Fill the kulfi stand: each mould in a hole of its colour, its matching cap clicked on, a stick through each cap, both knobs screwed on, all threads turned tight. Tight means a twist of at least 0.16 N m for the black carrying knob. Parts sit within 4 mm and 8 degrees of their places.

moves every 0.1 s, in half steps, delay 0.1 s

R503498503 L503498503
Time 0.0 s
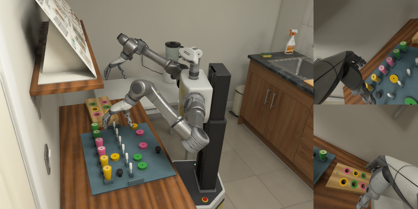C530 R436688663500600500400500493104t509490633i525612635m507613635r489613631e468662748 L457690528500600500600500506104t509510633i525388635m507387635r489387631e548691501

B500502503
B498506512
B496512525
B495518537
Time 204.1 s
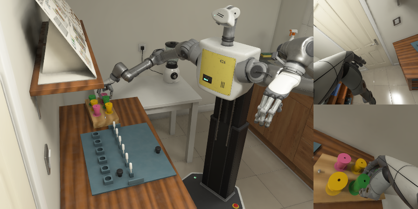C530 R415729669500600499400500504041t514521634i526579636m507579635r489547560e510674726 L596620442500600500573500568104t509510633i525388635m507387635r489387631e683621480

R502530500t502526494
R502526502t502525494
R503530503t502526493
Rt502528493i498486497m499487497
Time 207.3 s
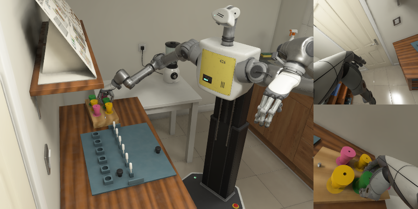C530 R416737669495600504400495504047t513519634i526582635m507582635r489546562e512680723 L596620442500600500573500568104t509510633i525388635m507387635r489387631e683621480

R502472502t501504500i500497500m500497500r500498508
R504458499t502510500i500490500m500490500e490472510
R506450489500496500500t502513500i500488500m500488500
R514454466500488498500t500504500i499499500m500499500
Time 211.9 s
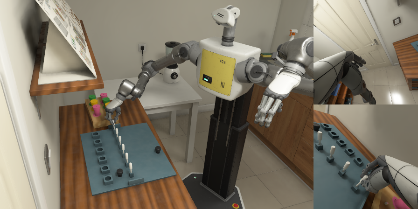C530 R438735605500600499418500443000t518546632i529564636m506551630r489543567e492687702 L596620442500600500573500568104t509510633i525388635m507387635r489387631e683621480

R483436529500506500500t500507498i495488496m500503502r500501497
R468440552500512500500t499502500i497489497m501505503r500501497
R456446572500516500500t499501500i498491497m501506503r500501497
R448452581500518500500t499500500i498492497m501507503r500501497
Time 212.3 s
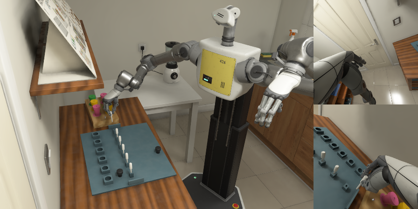C530 R433722613499600499414499448000t517544633i527565636m506552631r489544563e490678707 L596620442500600500573500568104t509510633i525388635m507387635r489387631e683621480

R444460586502518498500t499499500i498493498r500501499
R444466588502520500500i498494498r500501501
R444468588500520500500r500500502
R443472590500520500500t500501500i498493498
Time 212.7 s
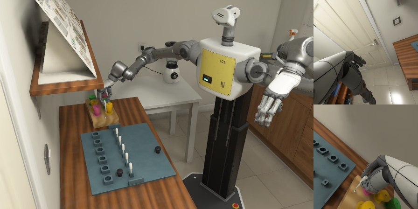C530 R419713634500600499407500462002t517542633i527565636m506555632r489546563e492665718 L596620442500600500573500568104t509510633i525388635m507387635r489387631e683621480

R443474590502520500500t500502499i498492497m500504502
R443476590502520500500t500503499m500503502r500500499
R443480590502520502500
R443484592502520502500t500504499i497490497m500501501r500501498
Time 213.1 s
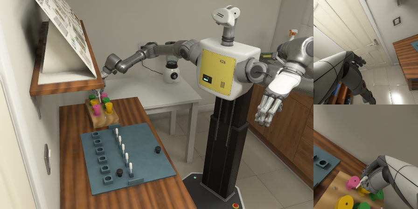C530 R408708651501600499403500475001t517542633i527564636m506554632r489545563e494660721 L596620442500600500573500568104t509510633i525388635m507387635r489387631e683621480

R443486592502520500500t500506498m500501500e499478506
R443488590502520500500t500506498e494480501
R447496585502520502500t500505499i498491497r500500499e493492496
R456506572502518502500t500505499m501502502
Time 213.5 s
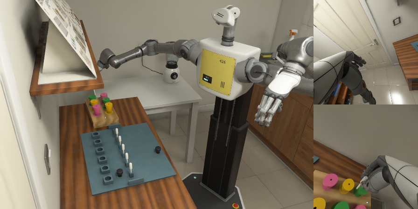C530 R395706670501600499401500489000t517542633i526564636m506553631r489546561e495655723 L596620442500600500573500568104t509510633i525388635m507387635r489387631e683621480

R471512549502512500500t500504499
R486516526502506500500t500504499i498492497m500503502
R496510509t500501500i498493498m500505502
Rt499500500i498495498m500506502r500500502
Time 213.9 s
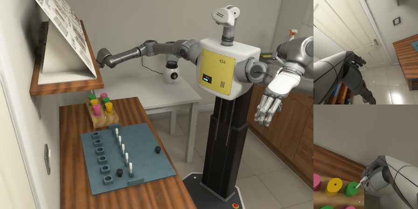C530 R389709679501600500400501497001t517542634i526564636m506553632r489546560e494656722 L595620443500600500573500568104t509510633i525388635m507387635r489387631e683621480

R504498501r500499503
Rr500499503
Rr500499503
hold
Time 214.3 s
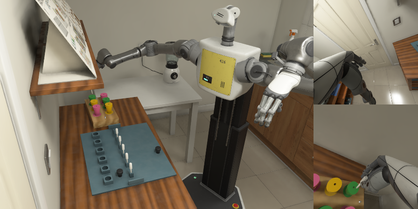C530 R389709679500600500400500497002t517541634i526565636m506555632r489545563e494656722 L596620442500600500573500568104t509510633i525388635m507387635r489387631e683621480

Rt500501499m501504502
R504496499i499493498m501503502
Rt500502499r500500499
Rt500503499i498491497m500502501r500500498
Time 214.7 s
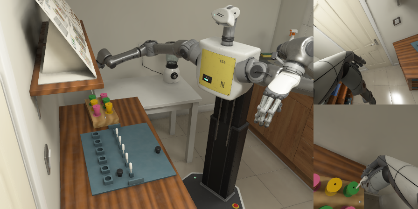C530 R389709679500600500400500497002t517541633i527565636m506555632r489545565e494656722 L595620442500600500573500568104t509510633i525388635m507387635r489387631e683621480

R502498500t500505499m500501501r500501497
Rt500504499
R502498500500500502500t500504499i498491497r500501498
R503500503497500503500t500504499i498492497r500501498
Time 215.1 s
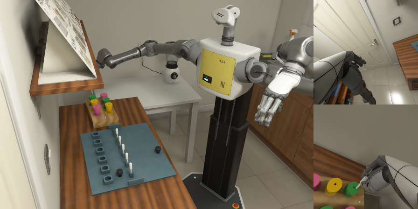C530 R389709679500600500400500497001t517541634i526564636m506554631r489546562e494656722 L596620442500600500573500568104t509510633i525388635m507387635r489387631e683621480

R505502503494500507500t500503499i498493498m500503501
R507504504492500508500t500503499
R507504504490500508500t500503499r500500501
R507504504490500508500t500502500
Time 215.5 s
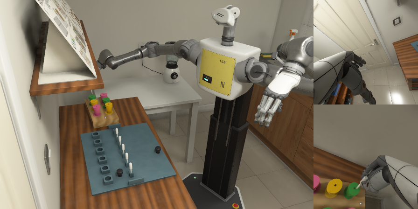C530 R390710679495600496400495497001t517541634i526564636m506554631r489547560e496659723 L596620442500600500573500568104t509510633i525388635m507387635r489387631e683621480

R508504502492500508500r500499501
R505502503494500509500
R505502503495500505500t500502499m501504502
R504504501t500502499i499494498r500500501
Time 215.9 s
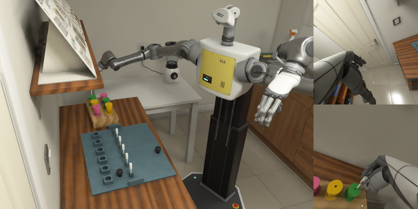C530 R390711680489599490401489497002t517541634i526564636m506554631r489546562e501663725 L596620442500600500573500568104t509510633i525388635m507387635r489387631e683621480

R502506500t500501500m501505503r500500502
R502508500r500499502
R502512500r500499502
R502518500
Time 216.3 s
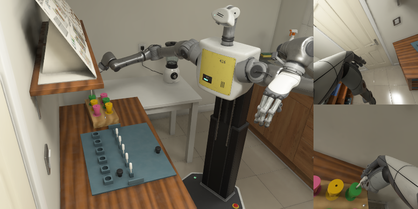C530 R391713680489599489401489497002t517541634i527564636m506555632r489545564e502665725 L595620442500600500573500568104t509510633i525388635m507387635r489387631e683621480

R502516500i498495498
R504508501t500500499r500500501
Ri498495499
Rt500499500i499495499m500505503r500500502
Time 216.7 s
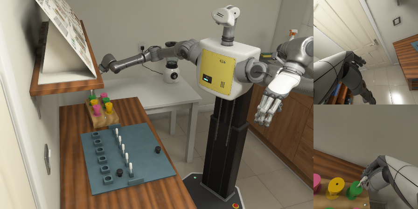C530 R391716680489599489401489497003t517541634i526565636m506555632r489545565e502667724 L595620442500600500573500568104t509510633i525388635m507387635r489387631e683621480

Rt500503499
R502502500m500505502
R502512500t500499501m501507503r500499505
R502526500m501507503
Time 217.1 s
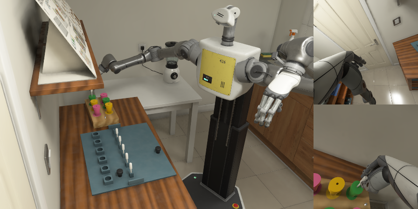C530 R391717680489599489401489497003t517542633i527565636m506556633r489545567e502667724 L596620442500600500573500568104t509510633i525388635m507387635r489387631e683621480

R502538500i498493498m501508503
R502540500t499495500i498497498m501512503
R502532500t499493499i499504498m500513501
R502518500t498489499i499510499m500510500
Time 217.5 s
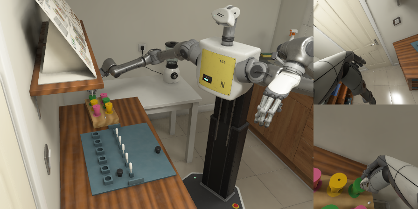C530 R391725680490599489401489497011t516537635i525561635m507567636r489544571e502672722 L595620442500600500573500568104t509510633i525388635m507387635r489387631e683621480

Ri500511501m500505499
Rt499495500m500501499
hold
hold
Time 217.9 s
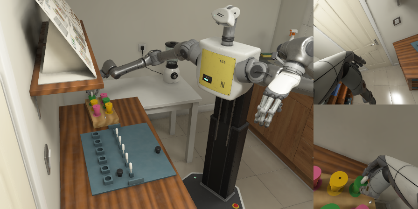C530 R391726680489599489401489497030t515527634i525573635m507574635r489544571e503674721 L596620442500600500573500568104t509510633i525388635m507387635r489387631e683621480

hold
R502492500
R502482500
R504470501
R506462501
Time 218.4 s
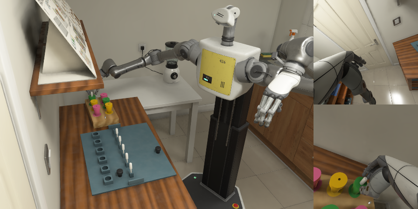C530 R391723680489599489401489498030t515527634i525573635m507574635r489544571e502672722 L595620442500600500573500568104t509510633i525388635m507387635r489387631e683621480

R520462494502496498500t501503500i500497500m500496500
R540470484507492495500t501507500i500494500m500493500e509466523
R565484475510488494500t502510500i501493500m500493500
R581498467510484492500t501504500m500495500
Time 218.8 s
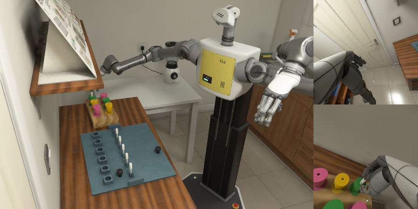C530 R396717677491599492401491493021t515532634i525569635m507569635r489544571e504667725 L595620442500600500573500568104t509510633i525388635m507387635r489387631e683621480

R583512465510482490500t500503500i500495500m500495500
R572522469508484490500t500502499i499498499m500498499
R554526479506488491500t501513496i499494498m499494497r500500498
R531524488503492495500t500501500i500499500m500499500r500500501
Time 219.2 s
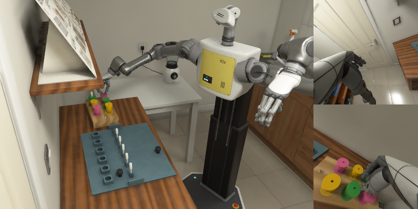C530 R413720670498600499402498481010t516537634i525563635m507564635r489544571e509665730 L596620442500600500573500568104t509510633i525388635m507387635r489387631e683621480

R513518495t500501500m500499500r500499500
Rt500508497i499496498m500495498r500500498
Rt500498502i500501501m500501501r500500501
Rt500503500i500498500m500498500r500501500
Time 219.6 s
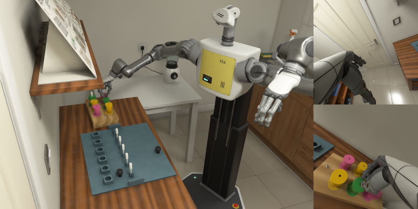C530 R415724669499600500402499479000t518545632i525560634m507559633r489543570e510666730 L596620442500600500573500568104t509510633i525388635m507387635r489387631e683621480

Rt499493503i501504502m500504502r500500502
R503502503i500501500
R505512503
R505520503
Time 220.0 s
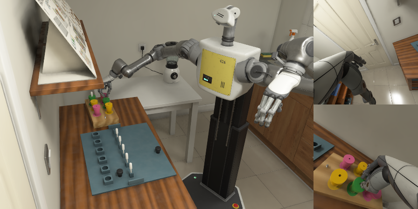C530 R415724670499600500402499479007t517539634i525563635m507563635r489543571e510666730 L596620442500600500573500568104t509510633i525388635m507387635r489387631e683621480

R506524501500500498500t500499500
R506524501
R502520502
R502524502
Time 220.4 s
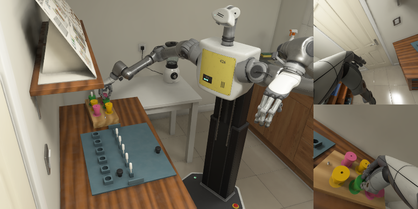C530 R416728670500600500402500479008t516538634i525563635m507563635r489543572e511668729 L596620442500600500573500568104t509510633i525388635m507387635r489387631e683621480

R501530504
R501534504
Ri501501501
hold
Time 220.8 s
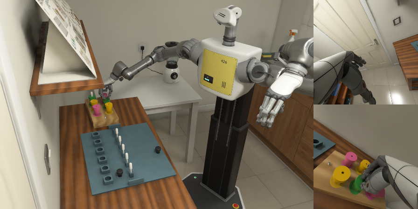C530 R416728669500600500402500479009t516538634i525562635m507563635r489543572e510669729 L597620442500600500573500568104t509510633i525388635m507387635r489387631e683621480

Rm500501501
R500534508
Ri501503500
R501522506
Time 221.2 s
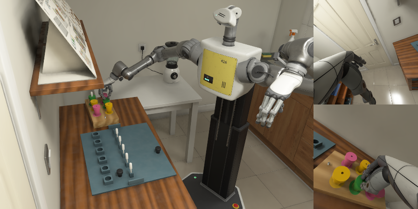C530 R416728669500600500402500479008t516537634i525562635m507563635r489543572e510669728 L597620442500600500573500568104t509510633i525388635m507387635r489387631e683621480

R499510506i501503501
R495496503m501501501
R495484503t500498500i500504501m501503501
R500482502t499494500i500507500m500506500
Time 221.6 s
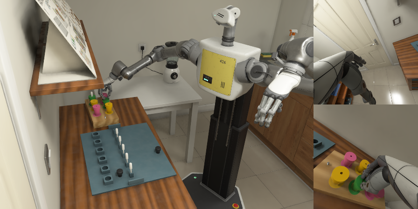C530 R415728670501600500402501479010t516538634i526564636m507564636r489543572e510668729 L595620442500600500573500568104t509510633i525388635m507387635r489387631e683621480

Rt499491500i500508500m500508500
R504496501500500502500t498490500i500509500m499510500
R502498500t498489500i500509500m500510500
Rt498489500i499510500m500511500
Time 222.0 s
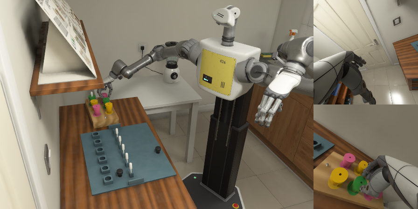C530 R415726670500600500402500479030t515528634i526574636m507574636r489543572e510667729 L596620442500600500573500568104t509510633i525388635m507387635r489387631e683621480

Rt498489500i500511500m500511500
Rt498490500i500510500m500511500
hold
hold
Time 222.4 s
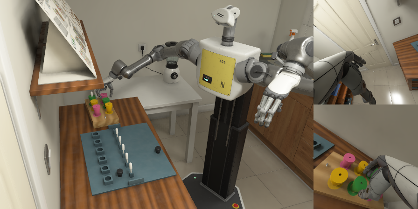C530 R415726670500600500402500479056t513515634i526587636m507587636r489543572e510667729 L595620442500600500573500568104t509510633i525388635m507387635r489387631e683621480

hold
hold
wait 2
R502510500e497500497
R502522500t501504500i500499500m500498500
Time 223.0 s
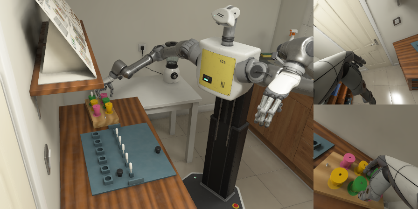C530 R415726670500600500402500479060t512513634i526589636m507590636r489543572e510667729 L596620442500600500573500568104t509510633i525388635m507387635r489387631e683621480

R500526500t501507500i500495500m500494500
R502524500t502510500i500492500m500491500
R502514500t501505500i500490500m500489500
Rt501504500i500494500m500494500
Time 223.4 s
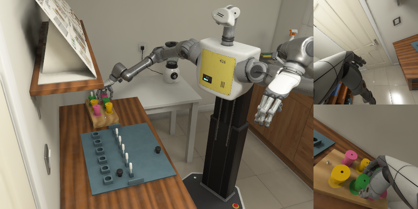C530 R415732670500600500402500479046t514520634i526583636m507582636r489543572e510669728 L596620442500600500573500568104t509510633i525388635m507387635r489387631e683621480

Rt500504499i499497499m500498499
Rt501516497i499495499m500496498r500500497
Rt502525494i499490498m499491497
R502498502t502527493i499487497m499488496r500500497
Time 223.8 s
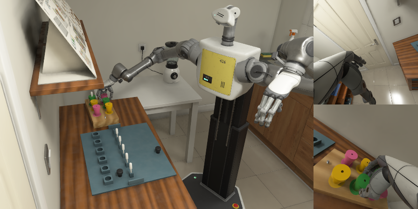C530 R415732670500600500402500479043t514521634i526581636m507581635r489544570e510670728 L596620442500600500573500568104t509510633i525388635m507387635r489387631e683621480

Rt502526493i498485497m500487496r500500497
Rt502526493i498485497m500486496r500500497
R502488500t502526493m500487496r500500497
R502476500t502526493r500501497
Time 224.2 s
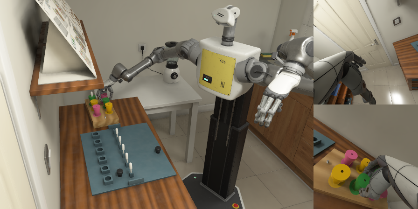C530 R415731670500600500402500479041t514522634i526580636m507580635r489544566e510669728 L596620442500600500573500568104t509510633i525388635m507387635r489387631e683621480

R502472502t502526493r500501497
R502472500t502526493r500501497
R502482500t502526493r500501497
Rt502526493
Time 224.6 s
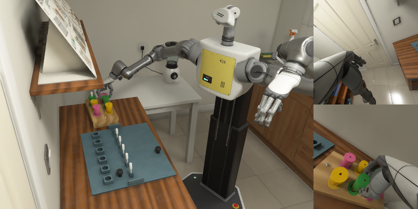C530 R415726670500600500402500479041t514522634i526580636m507580635r489545562e510667729 L596620442500600500573500568104t509510633i525388635m507387635r489387631e683621480

Rt502526493r500501498
Rt502526493r500501499
Rt502526493
R504504501t502526493
R504510501t501526493
R504518501498500502500t501526493
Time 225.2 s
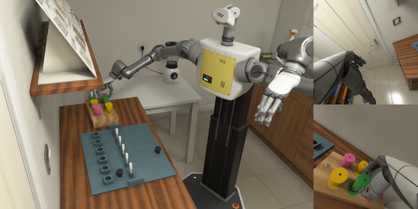C530 R415727670500600500402500479041t514522634i526580636m507580635r489546560e510667729 L596620442500600500573500568104t509510633i525388635m507387635r489387631e683621480

R504522501496500501500t501520496i499489498m500490498
R505520503t500507499i500496499m500497499
R503514503t500499500i500501500m500501500
hold
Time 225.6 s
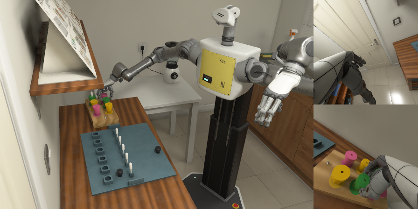C530 R416731670500600498402499479042t514522634i526580636m507580635r489546560e512670729 L596620442500600500573500568104t509510633i525388635m507387635r489387631e683621480

R504502501498500500500i500501500m500501500
Rt500500499i500501500m500501500
Rt500498500i500503500m500503500
Rt499493500i499507500m500507500r500499503
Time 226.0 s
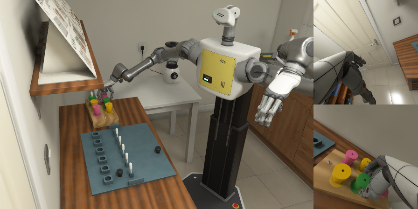C530 R416732670500600497402499479046t514520634i526583636m507582635r489546560e512671728 L596620442500600500573500568104t509510633i525388635m507387635r489387631e683621480

R502496502t499492500i499507500m500508500r500498506
R502484500t499494500i500504500m500504500r500497507
R503472497t501504500i500497500m500497500r500498508
R508466483500496500500t501509500i500493500m500492500
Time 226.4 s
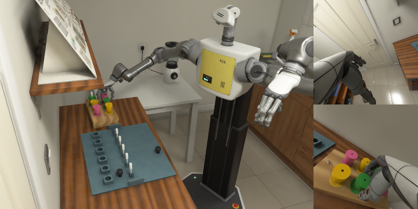C530 R416731670500600497402499479060t512513634i525589636m507590635r489544566e512670729 L596620442500600500573500568104t509510633i525388635m507387635r489387631e683621480

R514466464500492500500t502512500i500490500m500490500
R524470436502488500500t502510500i500489500m500489500
R532476411502484500500t500501500i500498500m500499500
R536482399500482500500t500509499i500495499m500495499r500501499
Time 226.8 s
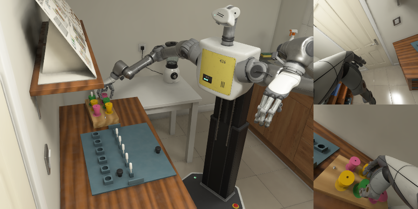C530 R419725662500600498403499474039t514524634i526579636m507579635r489543571e509667729 L596620443500600500573500568104t509510633i525388635m507387635r489387631e683621480

R537488396500480500500t500499500i500497500m500498500r500500501e461510471
R539492396500480500500t500503500i500496500m500495500r500500501e458512466
R539494398500480500500t500505499i500496499m500497499r500500499
R537498396500480500500t500499500i500499500m500499500r500501500
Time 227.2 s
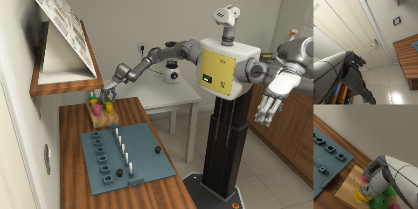C530 R426722639499600499408499461032t515527634i526574635m507575635r489543571e502670722 L596620442500600500573500568104t509510633i525388635m507387635r489387631e683621480

R537500396498480500500t500502500i500498500m500499500
R539504396498478500500t500508498i499495499m500495499r500500498
R539506396500478500500t500501500i500499500m500499500r500499500
R539508396500480498500t499497501i500502501m500502501
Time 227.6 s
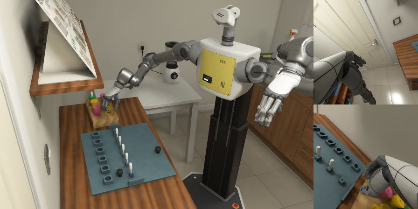C530 R434723616499600499415499447025t515531633i525571635m507572635r489544571e493677711 L596620442500600500573500568104t509510633i525388635m507387635r489387631e683621480

R536512399500480498500i501504501r500500502
R535518407498482500500
R530522421498484500500i500501500
R522522447498490500500
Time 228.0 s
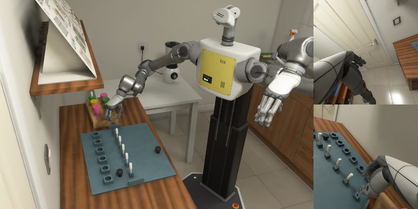C530 R442726594500600500424500435029t515528634i526573635m507574636r489543571e486686695 L596620442500600500573500568104t509510633i525388635m507387635r489387631e683621480

R512520472500494500500
R506512491
hold
hold
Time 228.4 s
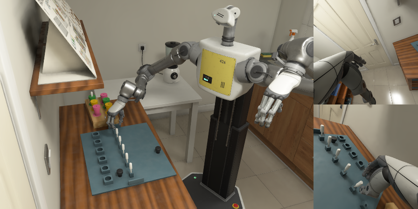C530 R445730586500600501427501431030t515528634i525574636m507574636r489544572e485690689 L596620442500600500573500568104t509510633i525388635m507387635r489387631e683621480

R499498504498500500500
hold
hold
hold
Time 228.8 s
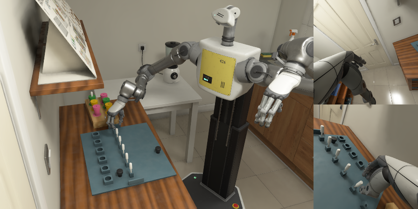C530 R445730586500600500427500431030t515528634i525574636m507574636r489544572e485690689 L596620442500600500573500568104t509510633i525388635m507387635r489387631e683621480

hold
hold
R499500504
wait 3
R502506502
R503514503
